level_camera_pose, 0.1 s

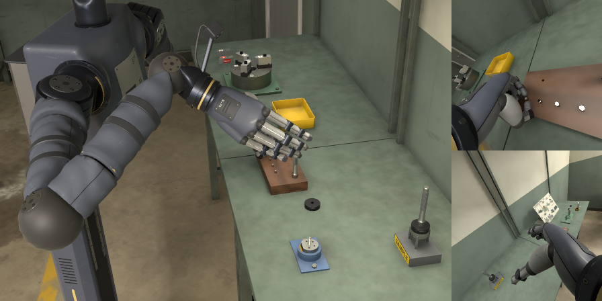R 78 516 908, 72 60 35, 46 -3 -89, 96, tips 15 -12 123, 21 106 124, 4 106 125, -13 107 122, -28 104 102. L 79 994 1569, 5 100 5, -69 7 -72, 5, tips 17 -33 106, 18 -62 108, 6 -43 74, -10 -40 66, -22 -39 60. Base. Camera 1023, -3 53 85, 100 5 0
R520629477572560535546497411096t500500500i500500500m500500500r500500500l500500500 L520749642505600505431507428005t500500500i500500500m500500500r500500500l500500500 B500500500

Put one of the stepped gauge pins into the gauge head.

L520749642505600505431507428000t500496500i500505500m499500500r500500499l501500500
